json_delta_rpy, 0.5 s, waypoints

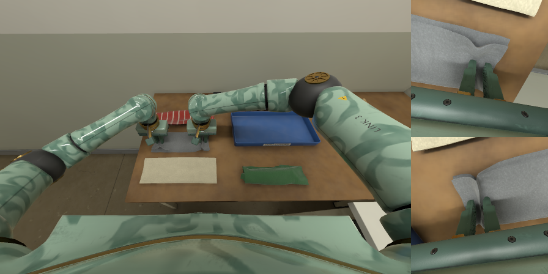R 456 12 15, 1 -3 -100, -1 100 -3, 13. L 452 207 15, 0 2 -100, 0 100 2, 13. Base. Head 0 58. Camera 139 0 546, 53 0 -85, 0 -100 0

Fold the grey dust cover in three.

{"right": {"position": {"x": 0.0, "y": 6.4, "z": -3.5}, "rotation": {"roll": 0.6, "pitch": 0.0, "yaw": 0.0}, "grip": 0.07}, "left": {"position": {"x": -0.6, "y": -7.3, "z": -4.3}, "rotation": {"roll": -0.2, "pitch": 0.3, "yaw": 0.0}, "grip": 0.01}, "base": {"forward": 0.1, "left": 0.0, "turn_left": 0.0}, "head": {"pan": 0.1, "tilt": 0.0}}
